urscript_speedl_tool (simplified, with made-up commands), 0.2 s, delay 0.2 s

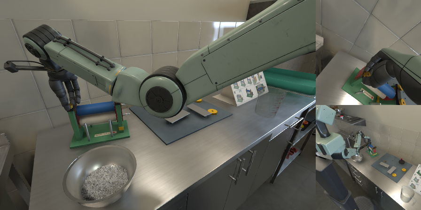R -358 257 538, 0 100 0, -36 0 93, 19, tips 20 36 150, 28 74 150, 5 74 151, -16 74 146. Base. Camera 448, -1 45 89, 100 2 0

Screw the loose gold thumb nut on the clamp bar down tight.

speedl(in_tool([0.000, 0.000, 0.000, 0.00, 0.00, 0.00]), a=5)
rq_move(255)
set_thumb([0.015, 0.099, -0.048])
set_index([-0.001, -0.055, -0.022])
set_middle([0.000, -0.030, -0.011])
set_ring([0.000, 0.000, 0.000])
set_base([0.000, 0.000, 0.00])
